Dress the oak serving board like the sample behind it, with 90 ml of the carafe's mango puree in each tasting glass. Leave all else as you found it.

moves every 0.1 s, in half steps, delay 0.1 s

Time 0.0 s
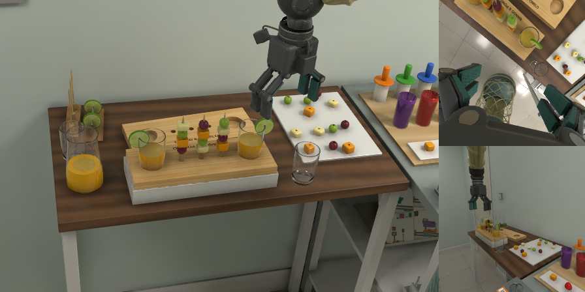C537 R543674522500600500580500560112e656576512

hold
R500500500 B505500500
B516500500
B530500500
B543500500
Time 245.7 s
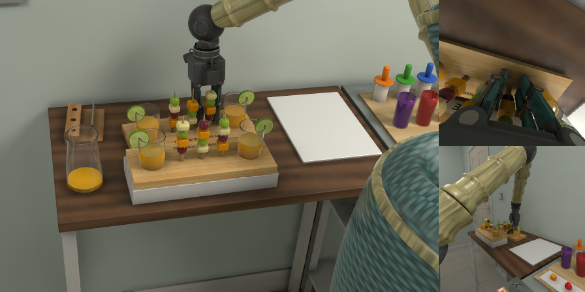C537 R506728591505599485594500535026e600607568

R492490521
R494478517
R495454509
R498430502e519474488
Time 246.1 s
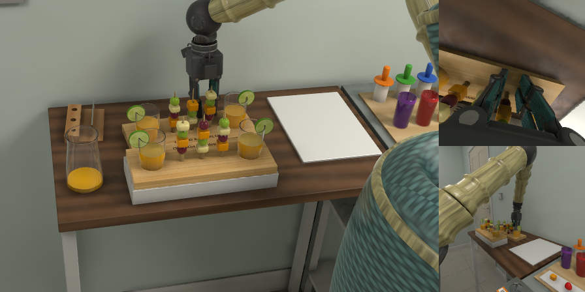C537 R504726596506599485594500535026e599608569

R500410500e524468485
R502400498e526462477
R503402490504500502500e525456471
R501412476506500503500
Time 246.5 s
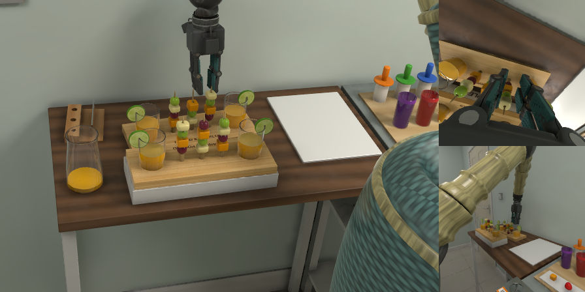C537 R504707596505599485594500535026e604601565

R505432453513500505500
R508456433519500506500
R511488422523500507500
R509516424523500507507e507444435
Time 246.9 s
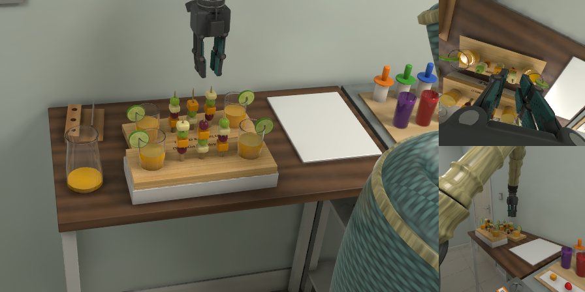C537 R506692586501600495594500535026e610587554

R508546443517500506500e491468455
R504566463511500505500e477490474
R502578482e469508493
R501576492502500500500e465518508
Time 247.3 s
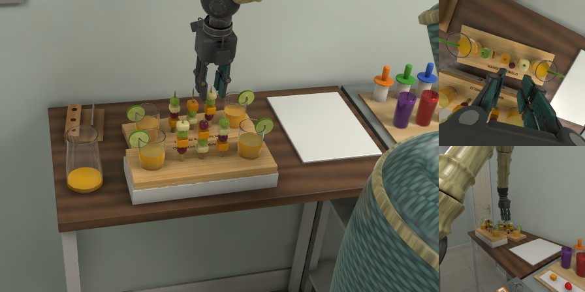C537 R507701574496600509594500534033e608579543

R502570498
R500558500
R500544498
R500532498
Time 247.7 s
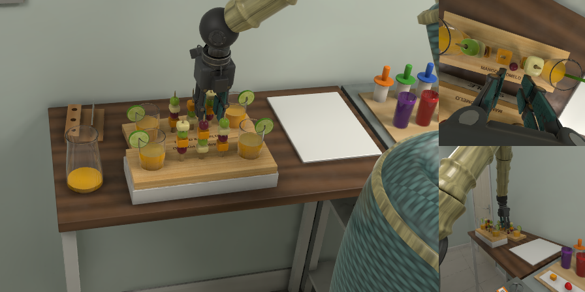C537 R508716573497599510594500534033e601583545

R500522500
R500516500
hold
hold
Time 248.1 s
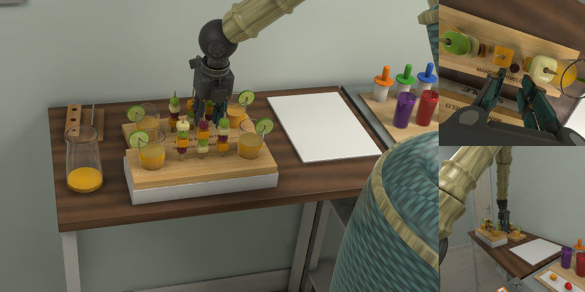C537 R508722573497599510594500534033e598585546

hold
hold
R498508502
R498518504
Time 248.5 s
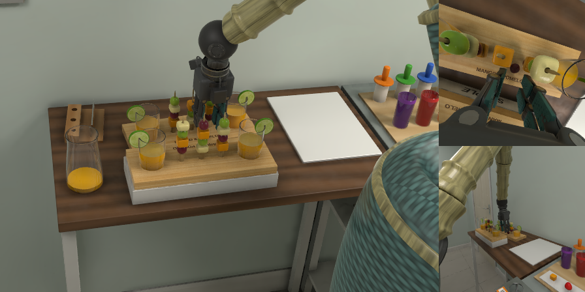C537 R508722573497599510594500534033e597585546

R497522506
R496520504
R498516502
R500512502
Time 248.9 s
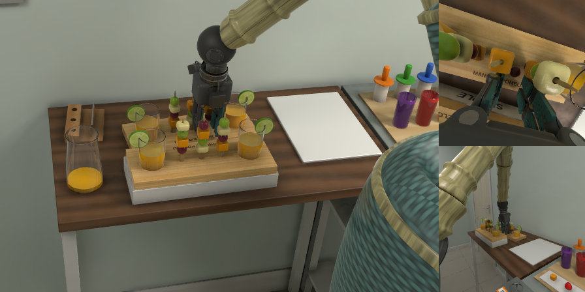C537 R507727574497599510594500534033e595587547

R500506502
Re505504507
R500500500500500500485
hold
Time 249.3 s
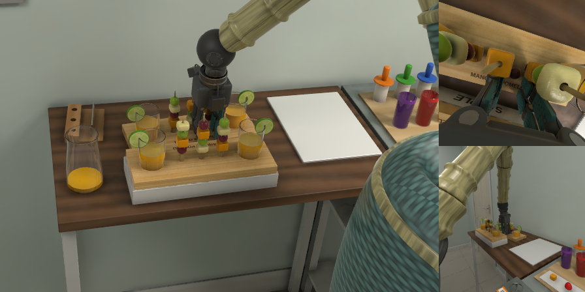C537 R507728574497599510594500534033e594588548

hold
hold
hold
hold
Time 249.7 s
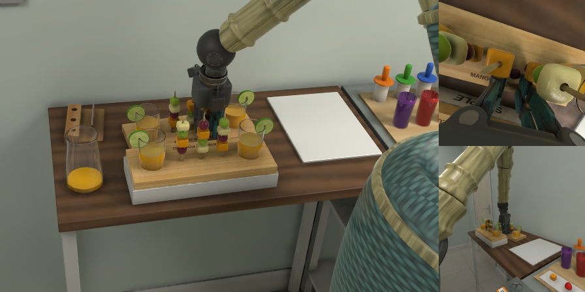C537 R507728574497599510594500534024e594589548

R502494498
R502488496
R501478492
R505468491
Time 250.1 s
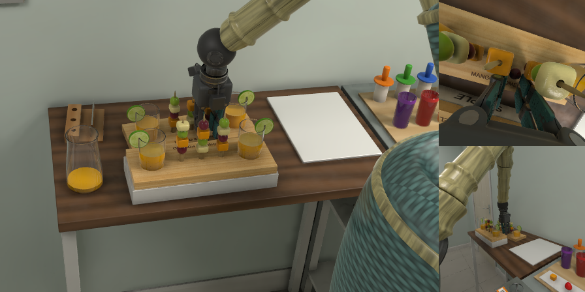C537 R507727574496599510594500534024e595588548

R513458490500498500500
R525454491500496500500
R546460495500494500500
R564468499500492500500e573476504
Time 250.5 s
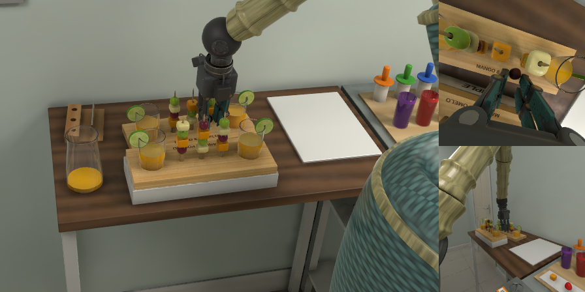C537 R510719572496599510593500536024e601583545

R583478501498490500500
R595488503498488498500
R601496503500486498500
R601502503500486498500e591488504
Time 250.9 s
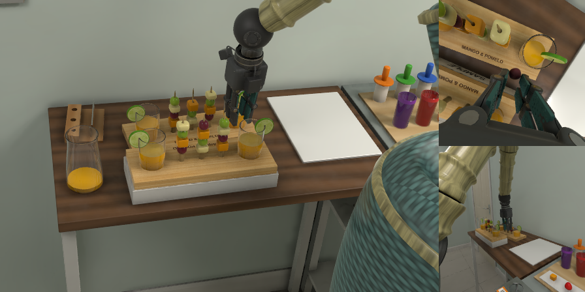C537 R528714572495599509590501543024e619578546

R601510503500486498500e589496508
R601518503500486498500e583498507
R599524503500488500500e577500505
R595530501500488500500e571504506
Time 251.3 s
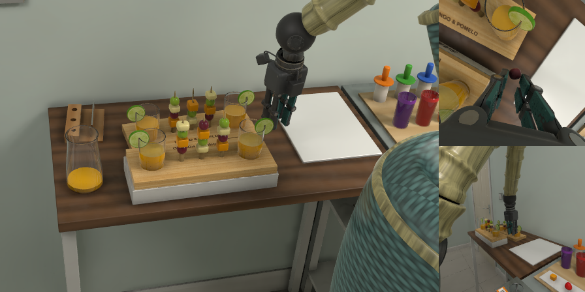C537 R550716573494599509585500553024e639576547

R587536500500488498500e557508508
R577540501500490498500e543510507
R557538502502492498500e523508507
R536536500502494498500e503508508
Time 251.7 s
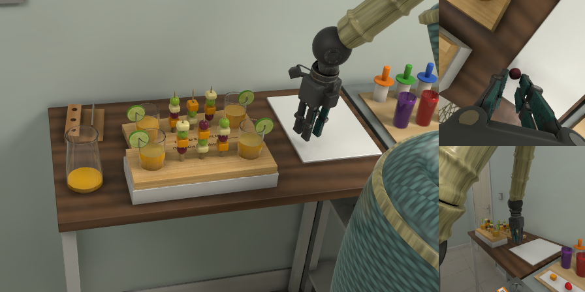C537 R570723573493599508580501560024e653578548

R518530500e489506507
R506522499e483504508
R500514500e485500506
R500510500e488500503
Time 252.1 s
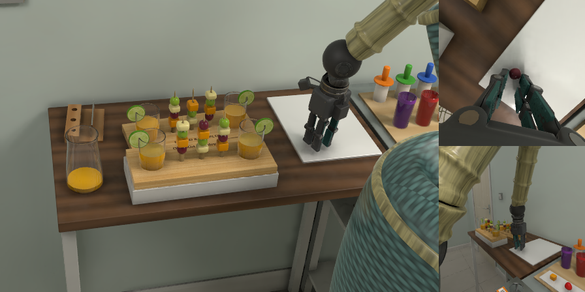C537 R575730574494599508578500562024e652579550

Re496500500
hold
hold
hold
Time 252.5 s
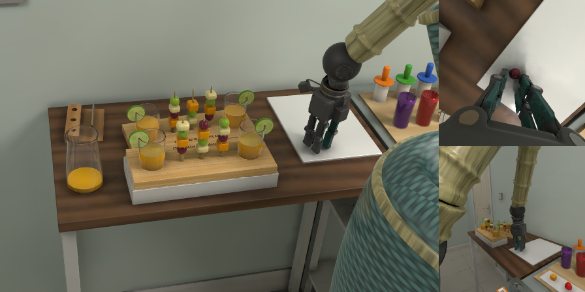C537 R575731574493599508578500562024e651579551

R498500498500500500511
hold
hold
R500500500
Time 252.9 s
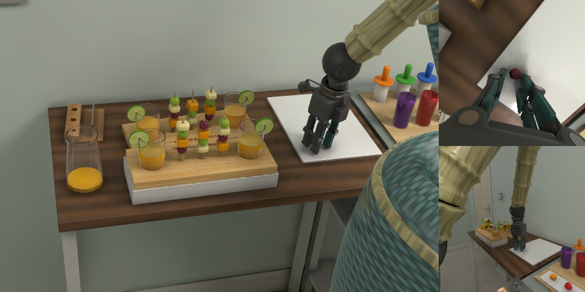C537 R575731573493599508578500562036e651579550

R500492500
R500478500
R500470500494504499500
R500472502486510498500
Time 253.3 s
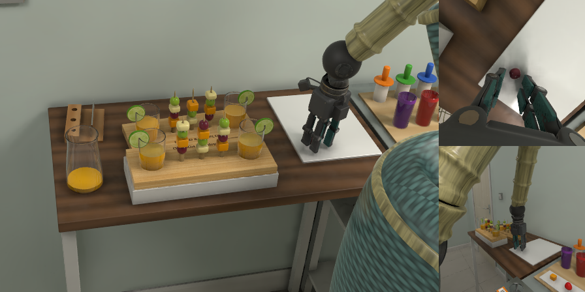C537 R575729574493599508579500562035e653579550

R498482504478516499500
R498490504473520497500
R498492504471520497500
R496494502471520497500e537550544
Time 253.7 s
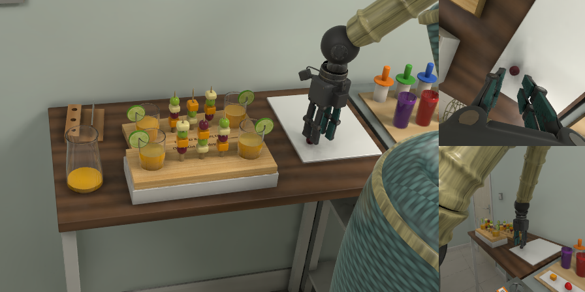C537 R575725574495600494585507552035e663585555

R498498502470522497500
R498498504470522497500
R498496504471522497500
R498496502471520497500
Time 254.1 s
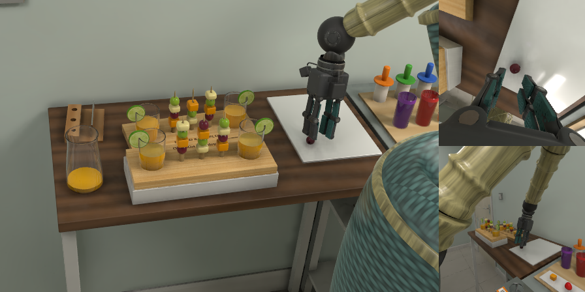C537 R574724575495596472592515535035e670596564

R498498502471520497500
R498498504471522497500
R496496504471522497500
R498496504470522497500
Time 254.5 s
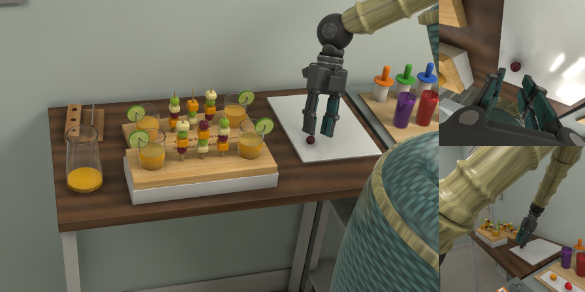C537 R574723576491588453597519516035e673603570

R498496504470522497500
R498496504471520497500e515540524
R496496504471520497500
R496496502471522497500
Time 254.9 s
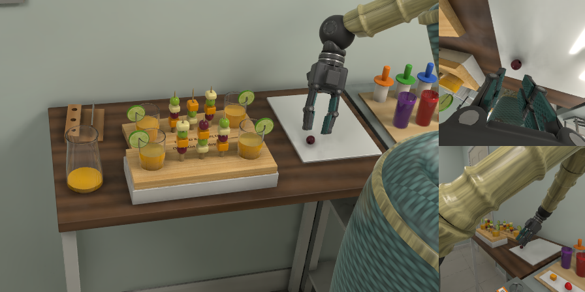C537 R574722577483576437598518495035e676612575

R496496502471522497500
R498496504471522497500
R498496504471522497500
R498496504470520497500
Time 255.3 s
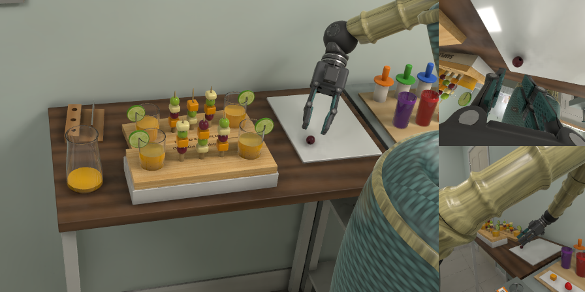C537 R573721578473561425596512476035e679619579

R496496504471520497500
R496500504473520497500
R498504502480516498496
R498510500488508499500e509524509
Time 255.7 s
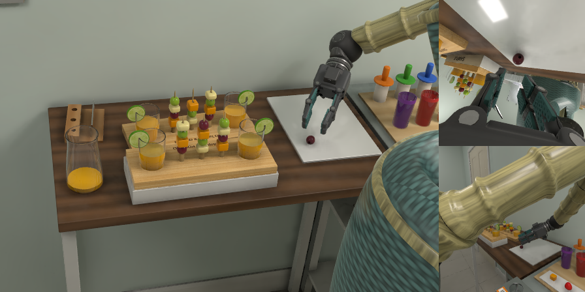C537 R573720579463545419591503459035e683626582

R498512498
hold
hold
hold
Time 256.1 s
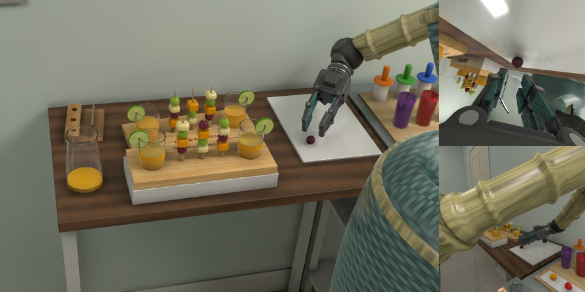C537 R572722580460540418590500456031e683629583

hold
hold
R498508498
R496516496500496500500
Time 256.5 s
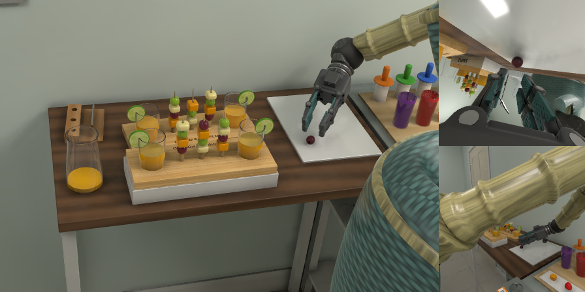C537 R573722580460540418590500456031e683629583

R496520496
R498520498
R500518498
R500514498
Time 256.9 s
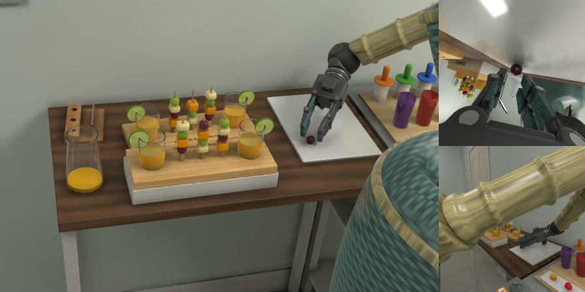C537 R572727579461540417591500458031e681631585

R498508498
hold
hold
R500498498500498500480
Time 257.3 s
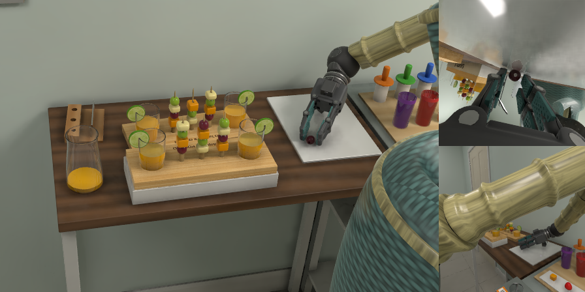C537 R572729579461540417591500458031e680632585

hold
hold
hold
hold
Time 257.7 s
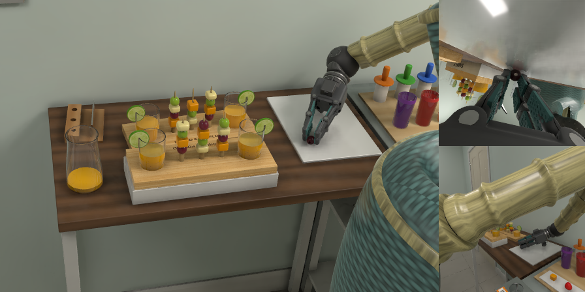C537 R572729579462540417591500458017e680632586

R498500500502500500493
R498500500502500500504
hold
hold
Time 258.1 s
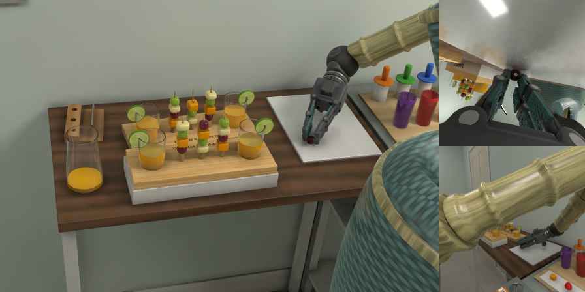C537 R572729579462541417591500458017e679631585

hold
hold
R500490498
R498480498
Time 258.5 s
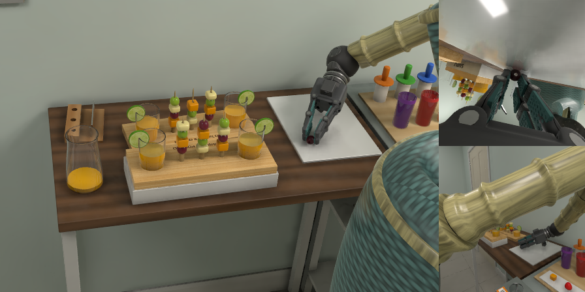C537 R572729579462541417591500458017e679631585

R492470499504498500500
R482464498512496499500
R468462498520492498500
R457462497528490499500e466450482
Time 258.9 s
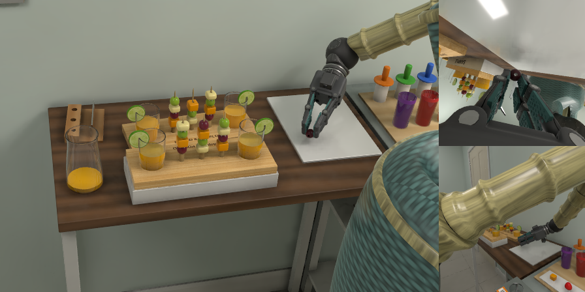C537 R570723579463544418591502460017e679626583

R451464496532488498500e459444478
R449468496534488498500
R445468496536486500500
R445468496536486500500
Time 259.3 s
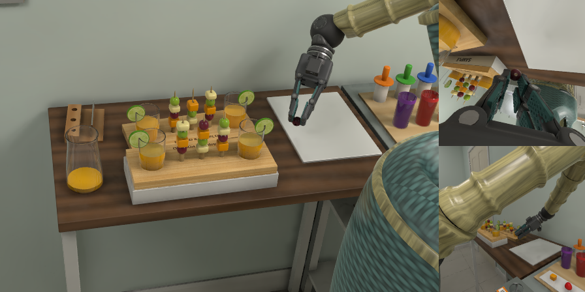C537 R560715578471563428595509469017e669614579

R447468496536486498500
R447468498536488498500
R445470498536488498500
R445470496536486500500
